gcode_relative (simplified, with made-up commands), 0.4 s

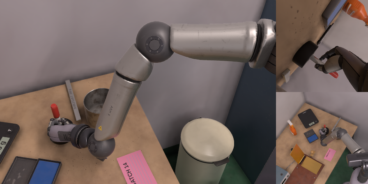R 503 -515 825, -25 -92 -30, 97 -26 0, 5, tips 13 28 104, 13 52 105, 6 38 53, -8 36 47. Camera 615 81 1525, -39 -58 -72, -83 55 0

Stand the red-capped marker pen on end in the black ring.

G91 G1 X-0.3 Y0.0 Z0.2 A0.0 B0.0 C0.0 S0.0
